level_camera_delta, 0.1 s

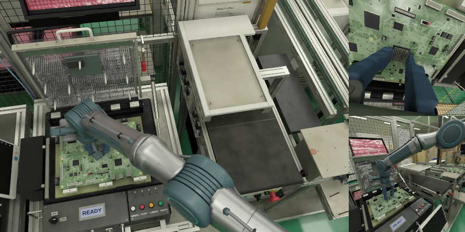R -230 912 376, -11 99 4, -98 -10 -19, 34. Camera 1841, 5 87 49, 100 -5 0

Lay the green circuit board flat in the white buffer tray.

R500500500500500500468
